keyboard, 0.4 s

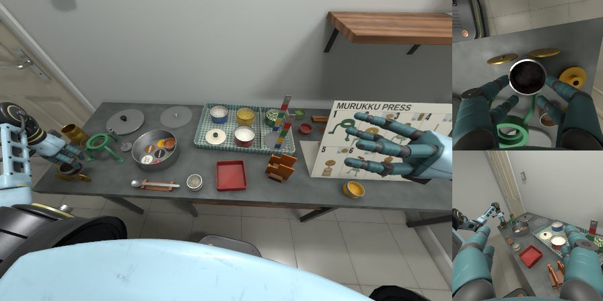R 258 226 189, -84 15 53, 55 26 80, 112, tips 19 -66 131, 19 66 131, -19 66 131, -19 -66 131. L -587 494 297, -1 100 0, -98 -1 20, 51, tips 18 33 131, 19 -34 131, -19 -23 130, -19 23 130. Base. Head 12 55. Camera 1374, 0 82 57, 100 0 0

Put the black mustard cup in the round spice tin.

L> d24 r36 w7 e8 x16 thumb 0 -7 -1 index 0 12 -3 middle 0 11 -2 ring 0 -11 -2
